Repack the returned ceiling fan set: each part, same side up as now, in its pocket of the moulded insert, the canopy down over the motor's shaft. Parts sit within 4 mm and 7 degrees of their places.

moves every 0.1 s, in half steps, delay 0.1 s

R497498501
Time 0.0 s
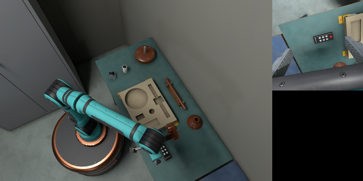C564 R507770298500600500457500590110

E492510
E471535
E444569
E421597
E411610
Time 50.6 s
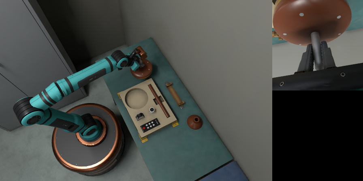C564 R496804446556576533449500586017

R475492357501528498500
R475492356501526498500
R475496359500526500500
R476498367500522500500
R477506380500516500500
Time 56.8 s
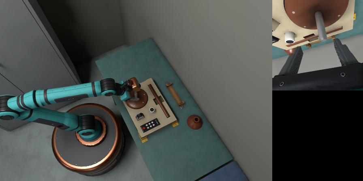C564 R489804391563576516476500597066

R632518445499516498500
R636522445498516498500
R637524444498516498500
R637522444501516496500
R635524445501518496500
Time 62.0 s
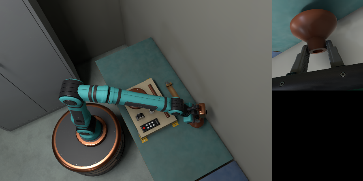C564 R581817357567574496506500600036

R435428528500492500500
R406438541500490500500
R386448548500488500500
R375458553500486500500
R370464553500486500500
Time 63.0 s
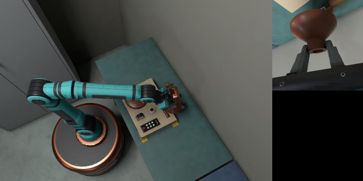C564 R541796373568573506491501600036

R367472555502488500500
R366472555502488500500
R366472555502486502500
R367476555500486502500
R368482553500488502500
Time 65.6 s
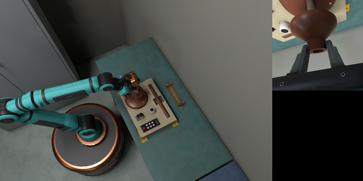C564 R487795395566574516475500597036

R500520498
R500522500
R500532500
R498544500
R498554500
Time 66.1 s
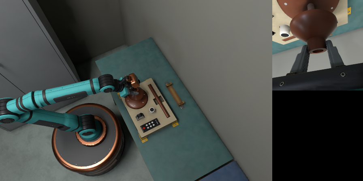C564 R487799395566574516476500597036

R498558500
R500556500
R500550500
R500538500500500502500
R498524500
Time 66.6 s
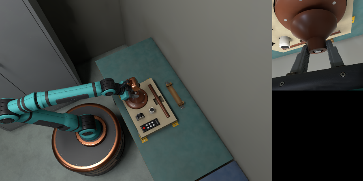C564 R487811395566574516475500597036

R498514500
hold
hold
hold
R500498500500500500500
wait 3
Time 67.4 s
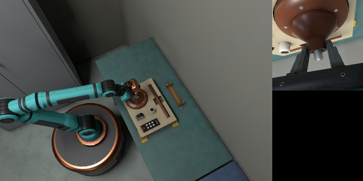C564 R487814395565574516476500597036

R500498500500500500534
hold
hold
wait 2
R494492499
R490480498
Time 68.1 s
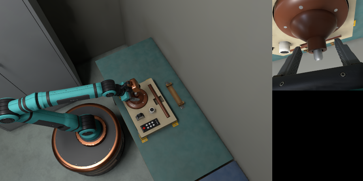C564 R487814395565574516476500597070

R481460495
R473440491
R462420488499502506500
R454404486497506514500
R458404479496508517500
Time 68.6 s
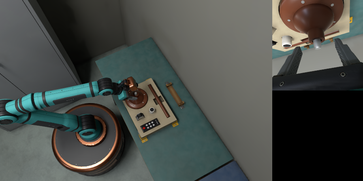C564 R483805394565574516476500597070

R470414472496508518500
R487436466497506512500
R501458467
R505476476
hold
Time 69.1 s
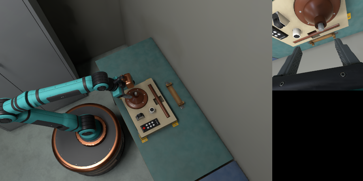C564 R477790389558581512480500598070

R501496494
hold
hold
hold
hold
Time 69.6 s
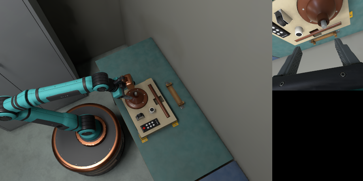C564 R478788387558581511480500598070

hold
hold
hold
hold
hold
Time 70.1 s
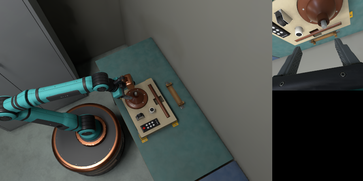C564 R478788387558581511480500598070

done
